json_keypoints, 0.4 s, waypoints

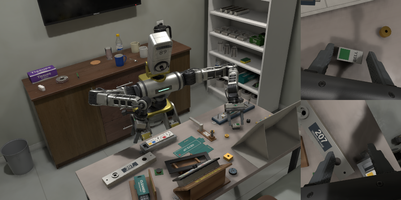R 409 -320 140, -5 -36 -93, -99 16 -1, 61. L 469 299 41, 54 -22 -81, -38 -93 0, 62. Base. Camera 1563 -636 1084, -80 30 -52, 39 91 -9
{"right": {"points": [414.9, -277.3, 251.9, 449.0, -326.6, 140.4, 369.2, -313.6, 139.5]}, "left": {"points": [404.1, 325.2, 137.6, 453.9, 260.7, 40.6, 484.8, 336.4, 40.5]}, "base": [0.0, 0.0, 0.000]}

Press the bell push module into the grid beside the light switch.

{"right": {"points": [414.8, -277.4, 251.8, 449.0, -326.6, 140.3, 369.1, -313.6, 139.4]}, "left": {"points": [404.1, 325.3, 137.7, 459.3, 273.7, 40.6, 479.6, 323.4, 40.6]}, "base": [-0.1, 0.0, 0.000]}
